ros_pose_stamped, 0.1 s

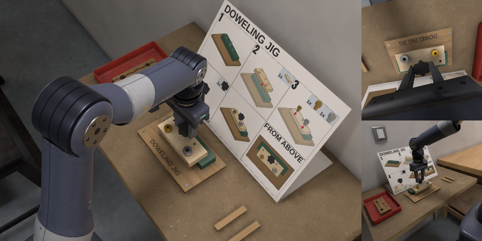R 485 85 92, 0 1 -100, 3 100 1, 39. Base. Camera 29 -389 1055, 39 42 -82, 73 -68 0
pose: {position: {x: 0.4852, y: 0.0850, z: 0.0921}, orientation: {x: 0.016, y: 1.000, z: 0.004, w: 0.001}}
gripper: {position: 0.0393}
base: {forward: 0.0000, left: 0.0000, turn_left: 0.000}

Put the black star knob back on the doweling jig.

pose: {position: {x: 0.4852, y: 0.0848, z: 0.0936}, orientation: {x: 0.016, y: 1.000, z: 0.004, w: 0.001}}
gripper: {position: 0.0294}
base: {forward: 0.0000, left: -0.0001, turn_left: 0.000}
